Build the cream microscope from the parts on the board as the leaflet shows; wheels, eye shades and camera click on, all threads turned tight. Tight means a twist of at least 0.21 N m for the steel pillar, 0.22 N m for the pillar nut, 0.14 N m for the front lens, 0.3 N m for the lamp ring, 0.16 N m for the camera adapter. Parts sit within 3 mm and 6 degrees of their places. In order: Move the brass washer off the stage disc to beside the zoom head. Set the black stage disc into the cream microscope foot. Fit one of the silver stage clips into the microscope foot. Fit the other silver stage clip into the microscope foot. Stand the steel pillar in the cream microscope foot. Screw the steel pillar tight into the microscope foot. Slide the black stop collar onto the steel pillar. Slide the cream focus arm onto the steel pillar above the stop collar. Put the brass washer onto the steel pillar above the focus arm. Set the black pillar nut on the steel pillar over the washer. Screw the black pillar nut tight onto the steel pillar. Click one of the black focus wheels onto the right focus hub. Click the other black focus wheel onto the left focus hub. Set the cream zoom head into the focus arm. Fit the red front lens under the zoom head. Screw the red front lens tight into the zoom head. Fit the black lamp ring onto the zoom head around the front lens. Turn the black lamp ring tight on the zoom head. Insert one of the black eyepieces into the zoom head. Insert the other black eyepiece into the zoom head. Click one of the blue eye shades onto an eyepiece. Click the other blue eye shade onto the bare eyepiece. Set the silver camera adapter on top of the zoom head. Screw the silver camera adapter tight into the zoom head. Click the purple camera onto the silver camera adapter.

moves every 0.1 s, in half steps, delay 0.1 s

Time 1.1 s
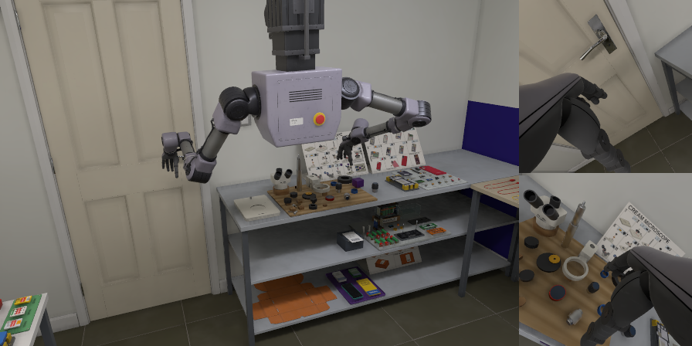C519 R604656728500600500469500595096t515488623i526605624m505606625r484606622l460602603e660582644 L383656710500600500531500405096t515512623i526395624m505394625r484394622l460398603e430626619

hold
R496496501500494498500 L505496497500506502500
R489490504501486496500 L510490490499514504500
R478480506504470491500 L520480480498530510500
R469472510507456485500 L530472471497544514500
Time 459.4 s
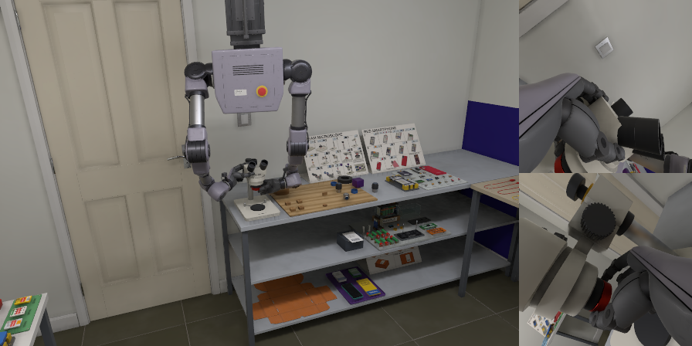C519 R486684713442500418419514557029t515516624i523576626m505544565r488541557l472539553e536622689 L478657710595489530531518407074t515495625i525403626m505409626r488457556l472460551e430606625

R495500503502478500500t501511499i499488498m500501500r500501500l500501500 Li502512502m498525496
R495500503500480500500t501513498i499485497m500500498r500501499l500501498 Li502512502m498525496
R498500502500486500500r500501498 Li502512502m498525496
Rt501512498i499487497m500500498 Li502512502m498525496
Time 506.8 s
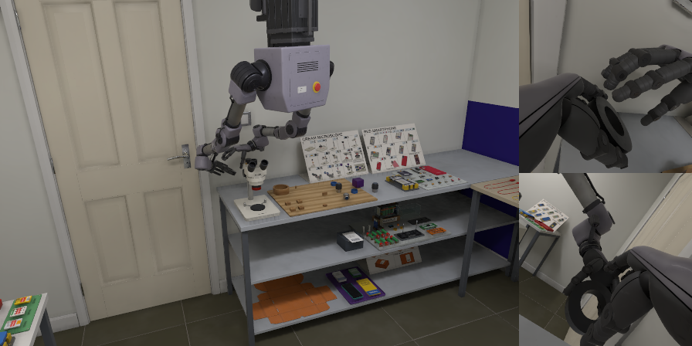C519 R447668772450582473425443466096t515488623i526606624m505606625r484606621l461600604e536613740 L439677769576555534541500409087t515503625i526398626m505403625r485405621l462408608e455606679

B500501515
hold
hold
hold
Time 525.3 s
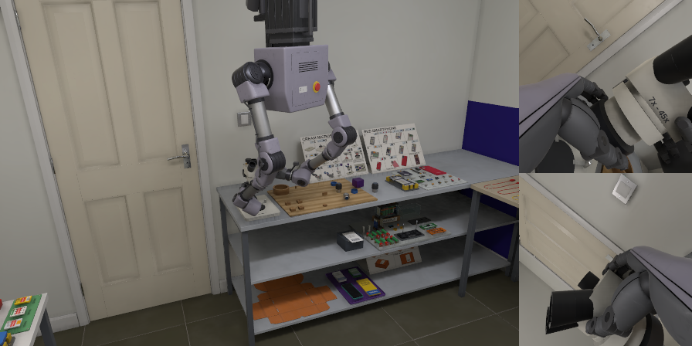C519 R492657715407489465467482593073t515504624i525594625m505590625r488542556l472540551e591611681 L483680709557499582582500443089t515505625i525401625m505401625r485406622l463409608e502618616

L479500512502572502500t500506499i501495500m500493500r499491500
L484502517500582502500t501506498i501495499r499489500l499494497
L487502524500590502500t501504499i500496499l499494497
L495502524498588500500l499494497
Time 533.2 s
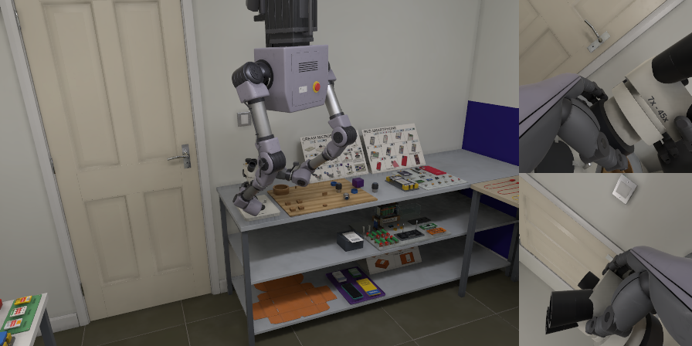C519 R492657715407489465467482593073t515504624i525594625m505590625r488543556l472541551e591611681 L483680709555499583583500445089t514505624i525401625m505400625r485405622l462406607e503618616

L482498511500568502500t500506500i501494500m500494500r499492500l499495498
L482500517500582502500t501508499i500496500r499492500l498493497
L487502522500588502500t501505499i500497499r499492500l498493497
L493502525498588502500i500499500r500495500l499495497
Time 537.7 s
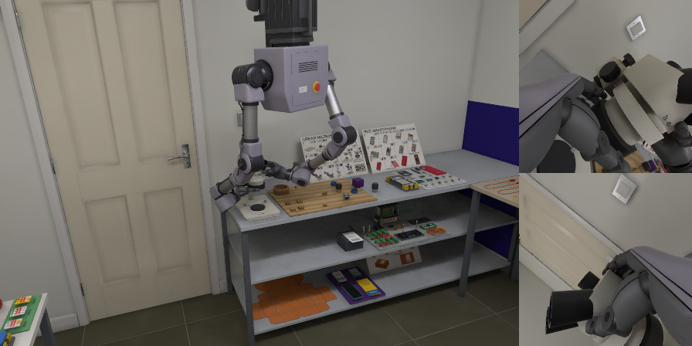C519 R492657715407489465467482593073t515504624i525594625m505590625r488543556l472541551e591611681 L481680712597499524524500403096t515513623i526394624m505394625r484393622l461399604e477622638

L511498516500562500500
L509498508500538500500
L504498503
hold
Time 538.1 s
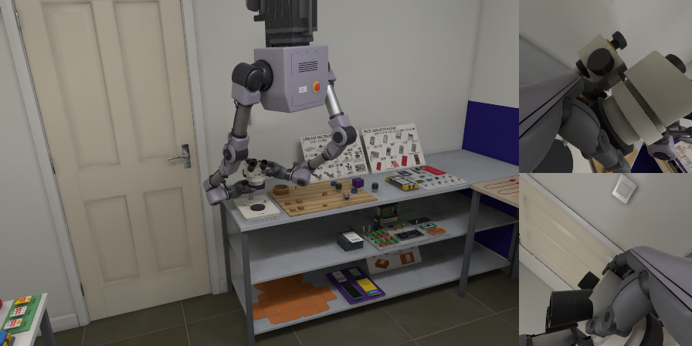C519 R492657715407489465467482593073t515504624i525594625m505590625r488543556l472541551e591611681 L483680712600499495495500400096t515512623i526395624m505394625r484393622l461399604e465618657

hold
Lt500498500i499506501m500502500r500502500l500502501
Lt500495501i499509501m500505500r500505500l501504502
L498500502500500502500i499508501m500505500l501504502
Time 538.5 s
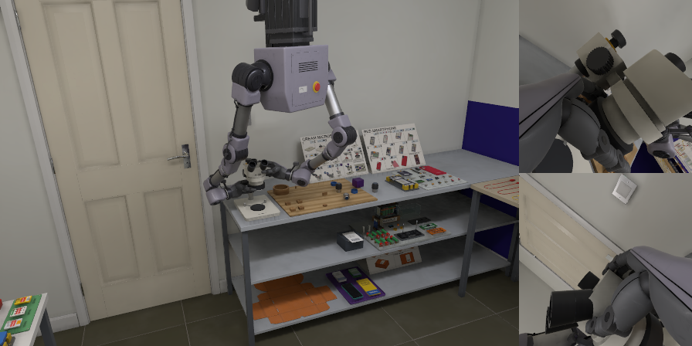C519 R492657715407489465467481593073t515504624i525594625m505590625r488543556l472541551e591611681 L483680712600499495495500400096t515510623i525401625m505396625r484396622l461402605e466618657

Lt500494501i499506500m500505500r500504500l501505502
Lt500493501i500499500m500505500r500504500l501505502
Lt500493500i500499500m500505500r500504500l501505502
Lt500499500m500505500r500504500l501505501
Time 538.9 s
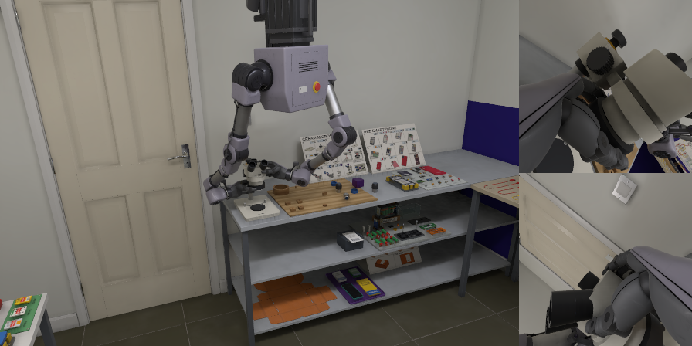C519 R492657715407489465467482593073t515504624i525594625m505590625r488543556l472541551e591611681 L483680712600500495495500400087t515504624i525402625m505402625r485401622l463410609e466618656

Lt500501500m500505500r500504500l501504501
L500498500500498500500t501483502i499509502r501506500l499497499
L500500498500488500500t502463499i499518501m500508500
L499500494502476500500t503449494i498525501m500512500
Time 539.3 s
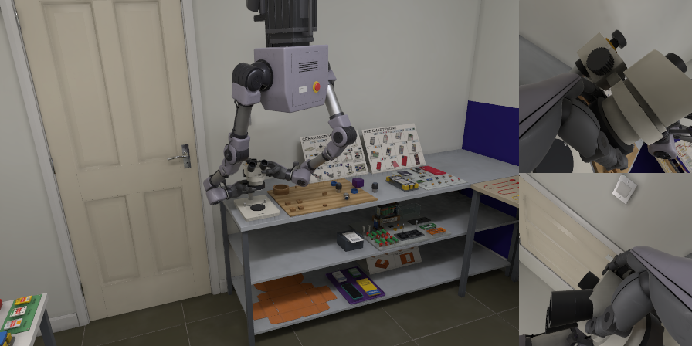C519 R492657715407489465467481593073t515504624i525594625m505590625r488543556l472541551e591611681 L483680713600500499499500400084t514503624i525404626m505404625r485407622l463409609e468619653

Rt503546490i499474499 L499500494502470500500m500513500
Ri499474499 L501500494500470500500i498525501m500514500r500501500l500501500
Ri499474499 L500498498500480500500i498526500
Ri499474499 Li498526500m500515499
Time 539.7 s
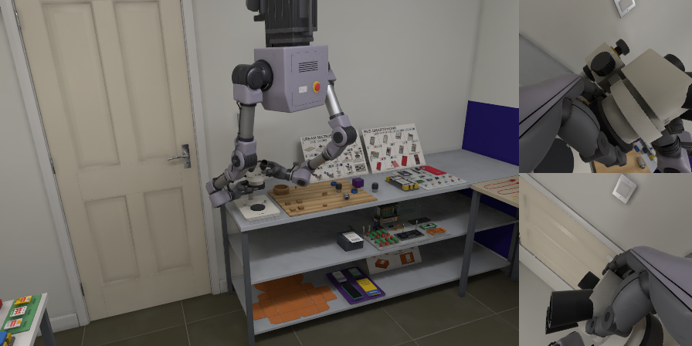C519 R492657715407489465467482593073t515504624i525594625m505590625r488543556l472541551e591611681 L483680712598501517517500401082t514500625i525403626m505403625r485409622l463410608e477622641

Ri499474499
Ri499474499
Ri499474499 L500500502502496498500
Ri499474499 L500500500502486498500
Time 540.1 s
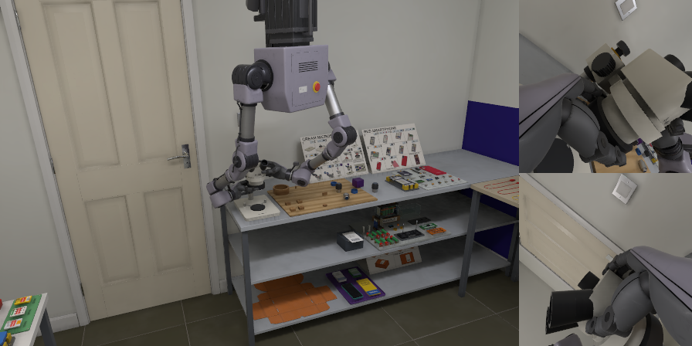C519 R492657715407489465467481593073t515504624i525594625m505590625r488543556l472541551e591611681 L483680712598500519519500402082t514501625i525403625m505403625r485409622l463410608e477622641

Ri499474499 L501500496502474500500
Ri499474499 L501500494500468500500
Ri499474499 L501500496500468500500
Ri499474499 L500498498502480500500
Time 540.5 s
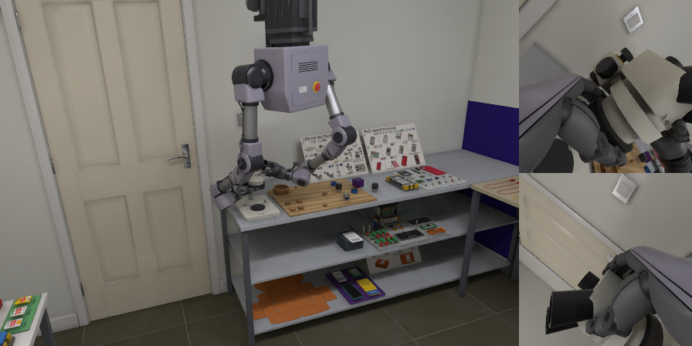C519 R492657715407489465467482593073t515504624i525594625m505590625r488543556l472541551e591611681 L483680711592500540540500408082t514501625i525403625m505403625r485409622l463410608e485622631

Ri499473499
Rt503546490i499473499m499477496
Ri499474499m499477496
Ri499474499m499477496 L500500502502496500500
Ri499473499m499477496 L500500500502492500500
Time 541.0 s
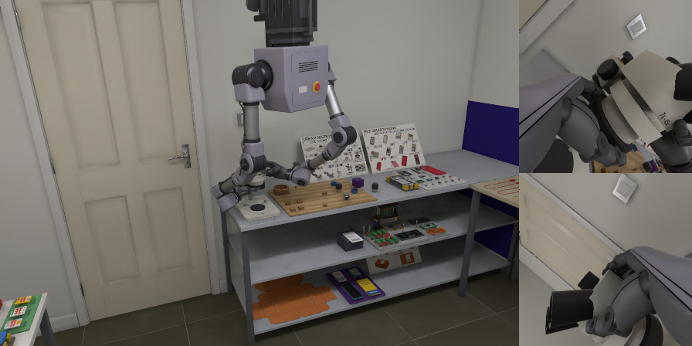C519 R492657715407489465467481592073t515504624i525594625m505590625r488543556l472541551e591611681 L483680711591500541541500409082t514501625i525403625m505403625r485409622l463410608e486622630

Ri499473499m499477496 L500500500502488500500t505453494
Ri499473499m499477496 L500500500502486500500
Ri499474499m499477496 L500500500500486500500
Ri499473499m499477496
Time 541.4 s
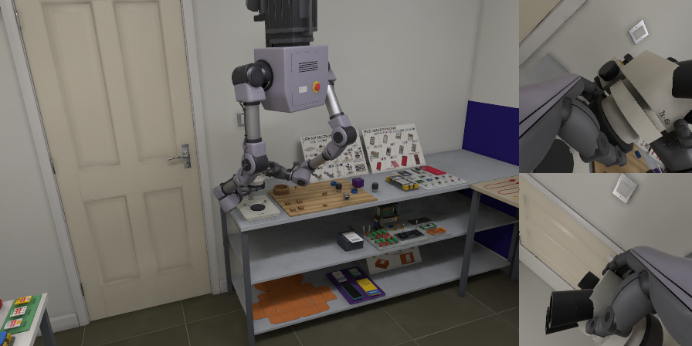C519 R492657715407489464467481592073t515504624i525594625m505590625r488543556l472541551e591611681 L483680711588500548548500412082t515501625i525403625m505403625r485409622l463410608e488622627

Ri499473499m499477496
Ri499473499m499477496
Ri499473499m499477496
Ri499473499m499477496
Ri499473499m499477496 L500498500502492500500
Ri499473499m499477496 L500498500502488500500
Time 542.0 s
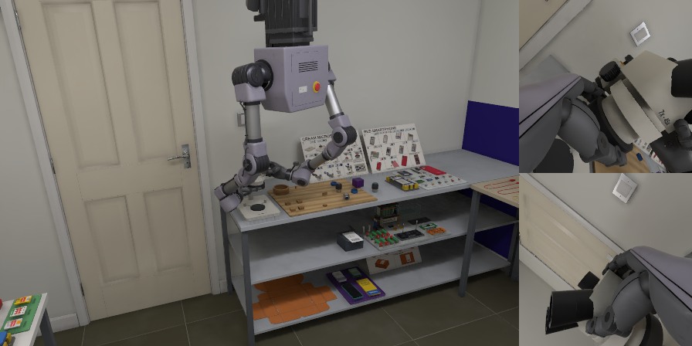C519 R492657715407489464467482592073t515504624i525594625m505590625r488543556l472541551e591611681 L483680711587500549549500413082t515501625i525403625m505403625r485409622l463410608e489622626

Ri499473499m499477496 L500500500502486498500
Ri499473499m499477496 L500500500500486498500
Ri499473499m499477496 L500500500500490500500
Ri499473499m499477496
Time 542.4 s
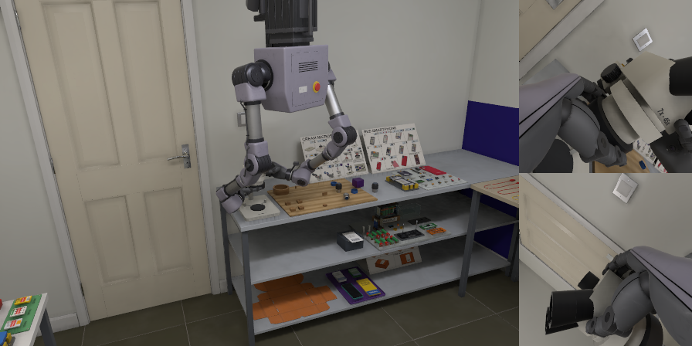C519 R492657715407489464466482592073t515504624i525594625m505590625r488543556l472541551e591611681 L483680711583500555555500417082t514501625i525403625m505403625r485409622l463410608e491621624

Ri499473499m499477496
Ri499473499m499477496
Ri499473499m499477496 Lt503464498i498520501m500511500
Ri499473499m499477496 L500498502t501488501i500507501m500504500
Ri499473499m499477496 Lt500501500i500499500m500499500
Ri499473499m499477496 L500500502502500500500r500499500l500499500
Ri499473499m499477496 Lt500499500i500499500m500499500r500498500l500498500
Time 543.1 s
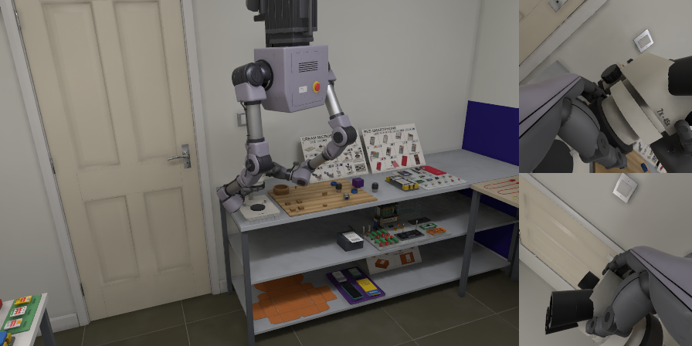C519 R492657715407489464466482592073t515504624i525594625m505590625r488543556l472541551e591611681 L483680711583500555555501417087t514504624i525402625m505402625r485409622l463409608e491622624

Ri499473499m499477496 L500500500500500500500t500499501i500499500m500499500
Ri499473499m499477496 Lt500501501i500497500m500496500r500496500l499498499
Ri499473499m499477496 L500500500500502500500t501505499i500496500m500493500r499491500l499494497
Ri499473499m499477496 Lt501508498i501495500m500493500r499491500l498492497
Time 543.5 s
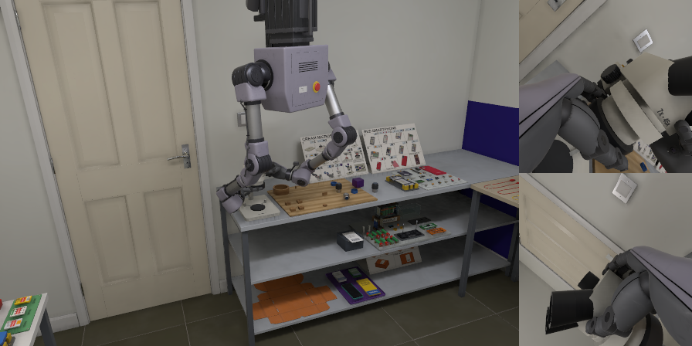C519 R492657715407489465467482593073t515504624i525594625m505590625r488543556l472541551e591611681 L483680711584500555555501416093t514507625i525399625m505398625r485404622l462408608e491622624

Ri499473499m499477496 Li500495499r499492500
Ri499473499m499477496 Lt500504499r499494500l498493496
Ri499473499m499477496 Li500499500l499495497
Ri499473499m499477496 L491500494t500499500
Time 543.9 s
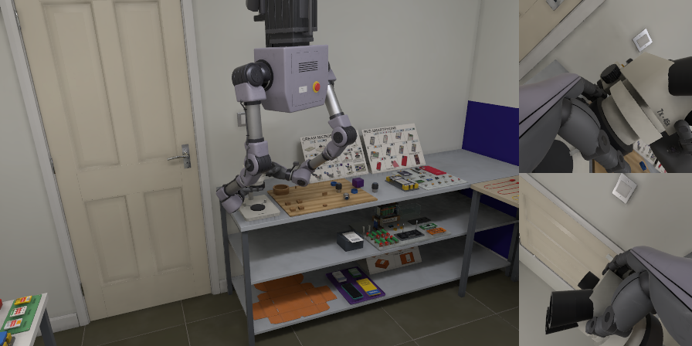C519 R492657715407489465467482593073t515504624i525594625m505590625r488543556l472541551e591611681 L483680711584500554554501416096t515513623i526394624m505394625r484394622l461399604e491622625

Ri499473499m499477496 L476500485
Ri499473499m499477496 L464500476
Ri499473499m499477496 L457500471
Ri499473499m499477496 L453500470
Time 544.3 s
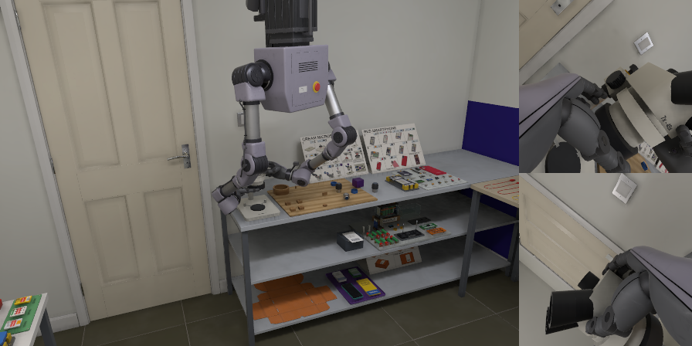C519 R492657715407489465467482593073t515504624i525594625m505590625r488543556l472541551e591611681 L476680706584500554554501416096t515512623i526395624m505394625r484394622l460398603e485621622

Ri499473499m499477496 L451500470
Ri499473499m499477496 L458500475
Ri499473499m499477496 L469500480
Ri499473499m499477496 L484500489
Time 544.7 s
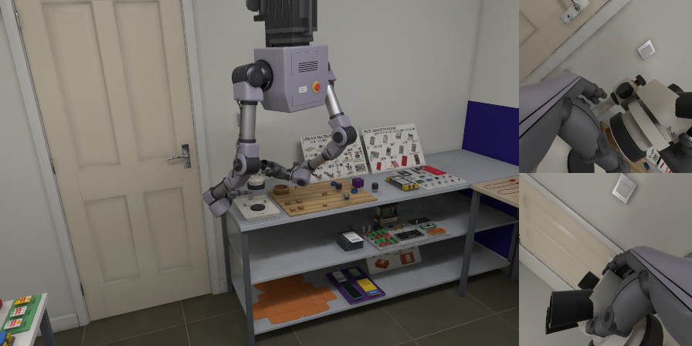C519 R492657715407489465467482593073t515504624i525594625m505590625r488543556l472541551e591611681 L467680701584500554554501416096t515512623i526395624m505394625r484394622l460398603e478621619

Ri499473499m499477496
Ri499473499m499477496
Ri499473499m499477496
Ri499473499m499477496
Ri499473499m499477496
Ri499473499m499477496
Ri499473499m499477496
R502500500502502500500i499473499m499477496
R504500501502504500500i499473499m499477496
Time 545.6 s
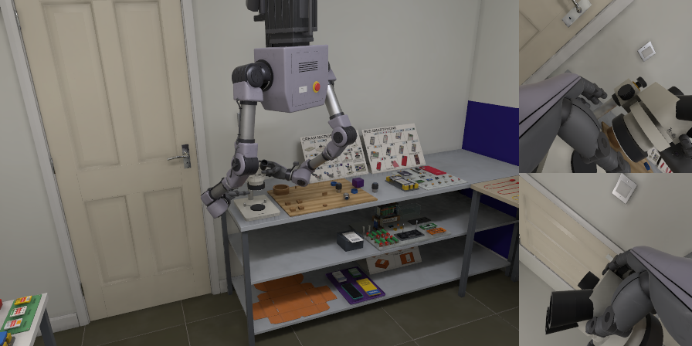C519 R492657715407489465467482593073t515504624i525594625m505590625r488543556l472541551e591611681 L466680700584500554554501416096t515512623i526395624m505394625r484394622l460398603e478621619

R506500501i499473499m499477496
Ri499473499m499477496
R504500501502502500500i499473499m499477496
R504500501i499474499m499478496
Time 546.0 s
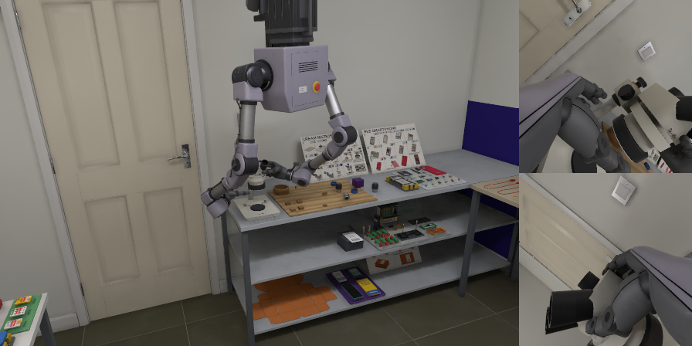C519 R493657715406490466469481593073t515504624i525594625m505590625r488543556l472541551e592611681 L466680700584500554554501416096t515512623i526395624m505394625r484394622l460398603e478621619

Ri499473499m499478496
R502500500i499473499m499477496
R500500500i499473499m499477496
Ri499473499m499477496
Ri499473499m499477496
Ri499473499m499477496
Ri499473499m499477496
Ri499473499m499477496
Rt501524498i500487501m499488499 L494494499499502504500
Rt501500500i500500501m500499500 L482484498499506514500
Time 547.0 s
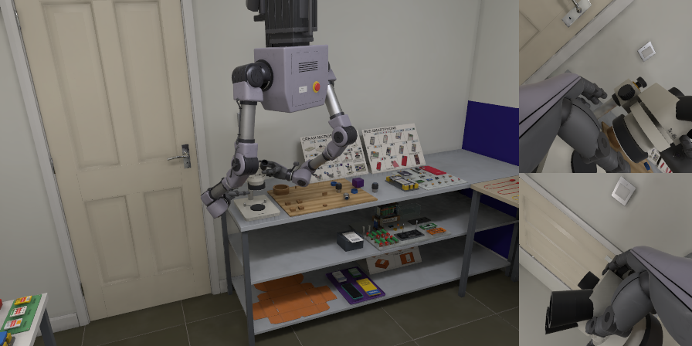C519 R493657715406490467469481593073t515504624i525594625m505590625r488543556l472541551e591611680 L466680700584500554554501416096t515512623i526395624m505394625r484394622l460398603e478621619

Rt500499500i500501500m500501500 L462468494498514528500
L443446491498522540500
Rt499500500i500500499m500501500 L431432490500526551500
Ri500501500m500501500 L427428489499526555500
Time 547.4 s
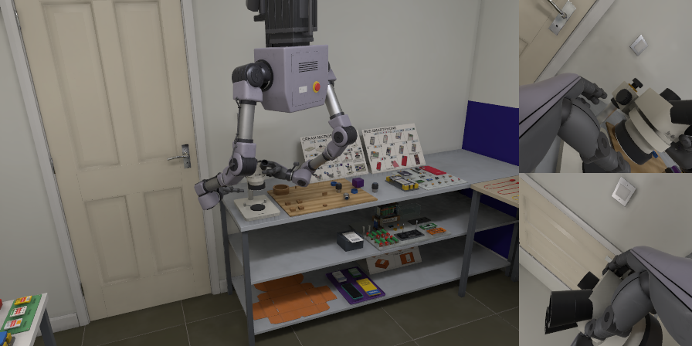C519 R493658715406490467469481593078t516501624i525596625m505592625r488543556l472541551e591611681 L457671698587522543542511410096t515512623i526395624m505394625r484394622l460398603e472618611

R507500504t500496499i500504500m500505500 L426424491499526557500
R519502506t500492500i501506501m500508500r500498504l500499504 L429426490499528555500
R531504510t500489500i501508500m500510500r500499505 L433428490499528555500
R542504515m500509500r500499505l500499504 L435428491501526555500
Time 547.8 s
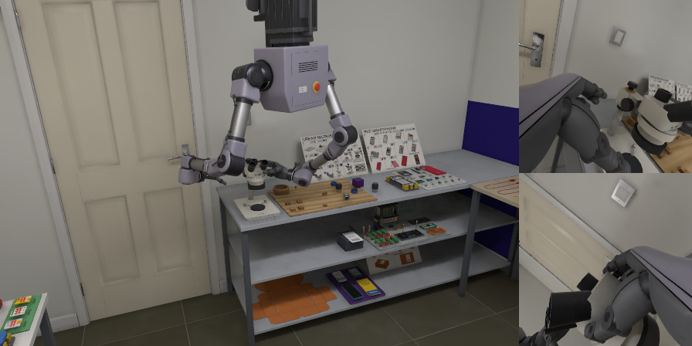C519 R496658716406490467469481593090t515496624i526602625m505599625r488542558l472540553e594611682 L440657695577559525514522404096t515512623i526395624m505394625r484394622l460398603e460613605

R544504515t500497500i500503499m500505500r500499505l500499504 L433426490501526555500
R536504511m500501500r500499505l500499504 L435430489500528553500
R523504507t500501500m500498500r500498504l500499504 L433430489499528555500
Ri500499501l500499502 L433432489499526555500
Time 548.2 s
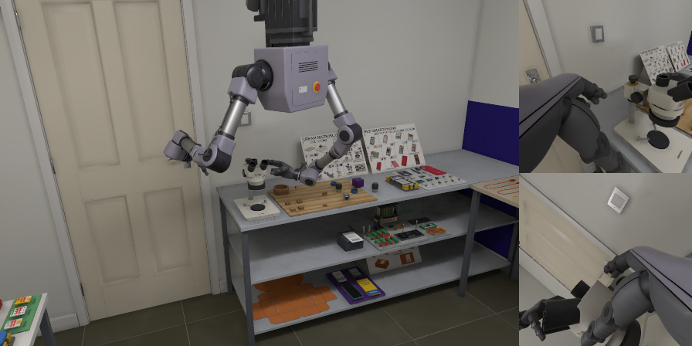C519 R504659719406490467469481593096t515490624i526606624m505605626r489541564l473539558e600610686 L425642692549586511485522404096t515512623i526394624m505394625r484394622l460398603e447606603

Ri500498501m500498500l500499501 L433430489499528557500
Ri500497501 L435432487497528556500
Ri500497501 L435434487497528556500
L437436487499528555500
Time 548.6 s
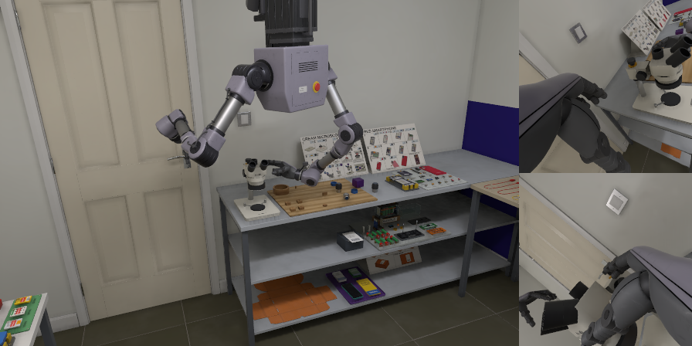C519 R505659719406490467469481593096t515491624i526603625m505603625r489540566l473538559e600610686 L408627689509600503458507409096t515512623i526394624m505394625r484394622l460398603e436599603

L436434485499528555500
L438438485500526553500
L447448487499522547500
L463464492498516532500
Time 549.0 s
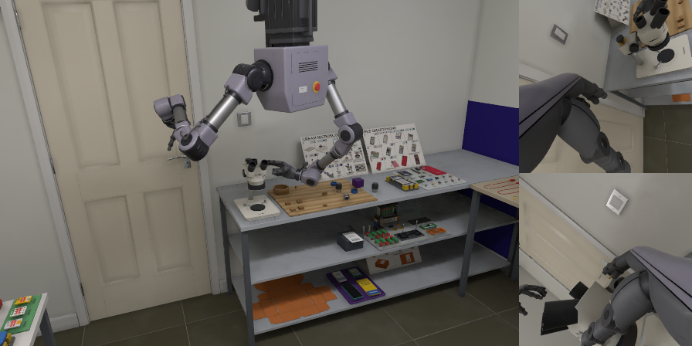C519 R505659719406490467469481593096t515491624i526602626m505602625r489540566l473538559e600610686 L393613686469595505442485420096t515512623i526394624m505394625r484394622l460398603e429592601

L478480496498508518500
L490492498500504508500
hold
hold
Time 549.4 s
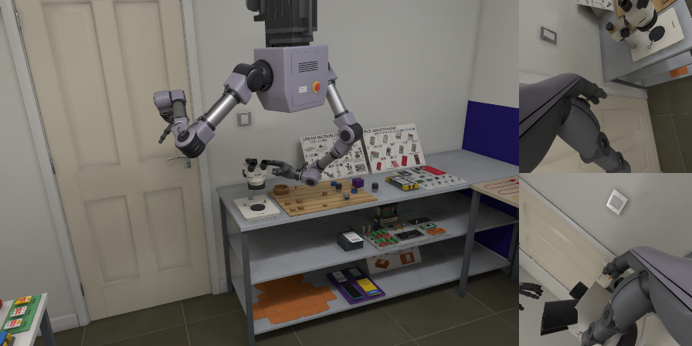C519 R505659719406490467469481593096t515491624i526602626m505602625r489540566l473538559e600610686 L388609685458590507440477424096t515512623i526394624m505394625r484394622l460398603e428591601

hold
R511504506494492499500t500504501i500501500m500499500
R525508515487480495500t500507501i500497500m500496500
R543514527480464490500t500510501i499493500m500492500
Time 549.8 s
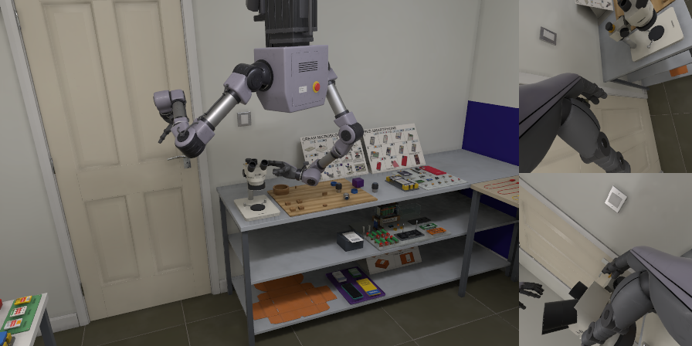C519 R507660720409489461462486591092t515494624i525601626m505601625r489540566l473538559e603609689 L388609685458591507440477424096t515512623i526394624m505394625r484394622l460398603e428591601

R555520531473452484500t500511500i499491500m500490500
R560522535470450478500t500510500m500489500
R562522535467452469500t500509500i500495499m500489500
R559520532469458463500t500504500i499493499m500489500
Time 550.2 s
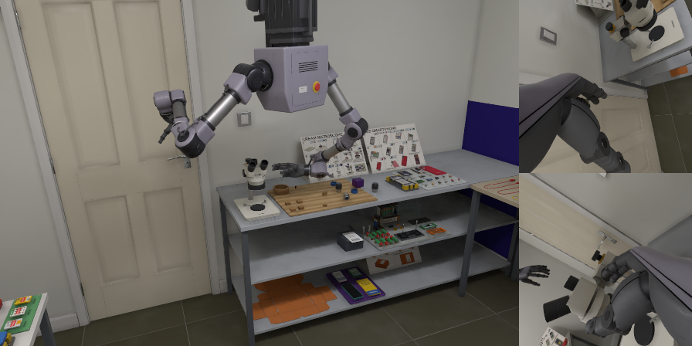C519 R521664726427491433432514572068t515507625i525591626m505588625r489540566l473538559e613607706 L388609685458591507440478424096t515512623i526394624m505394625r484394622l460398603e428591601

R559522532469460459500t500503500i499491500m500495500
R557520530470466455500t500503500i500496500m500496500
R558520528473470450500i500496500
R560520528477474444500t500503500i500497500
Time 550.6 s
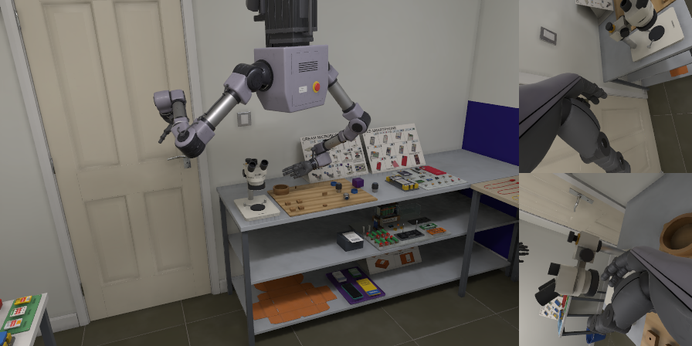C519 R534669732445496417428552546057t515511625i524584626m505582626r489540566l473538559e619603719 L388609685458591507440478424096t515512623i526394624m505394625r484394622l460398603e428591601

R560520528479478441500i500499500m500498500
R558518528484484440500t500512499i500494500m500493499r500501498l500500499
R556518526488486436500t500501500i500499500m500500499r500500501l500500501
R556518524493492435500m500502500r500500501
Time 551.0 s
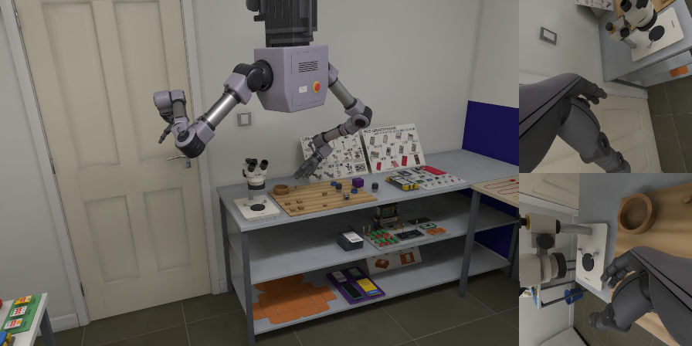C519 R548674738458508410455584529045t515518624i523579626m505577625r489540565l473538559e623598726 L388609685458591507440478424096t515512623i526394624m505394625r484394622l460398603e428591601

R556518524499496434500l500500501
R559516522505500436500
R557516522511504437500
R555516521517510438500
